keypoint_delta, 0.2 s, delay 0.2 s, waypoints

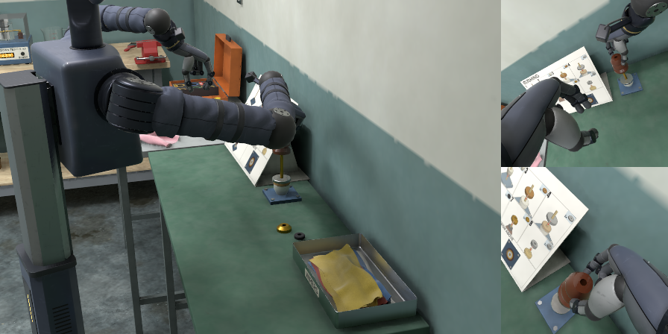R 83 632 1829, -16 97 18, 73 -1 69, 28, tips 15 18 124, 14 76 125, 7 45 63, -10 43 56, -22 41 51. L -163 480 1829, 2 100 -4, -86 -1 -52, 33, tips 16 -22 125, 24 -71 126, 6 -71 126, -10 -40 66, -22 -39 59. Base. Camera 843, -1 37 93, 100 2 0

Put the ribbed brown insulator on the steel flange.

R499510500512500511489500490t500521496i503480495m500499501r500499500l501499501 L499501499497499498505499504t500500500i500499500r500499499l500500499 B500500500
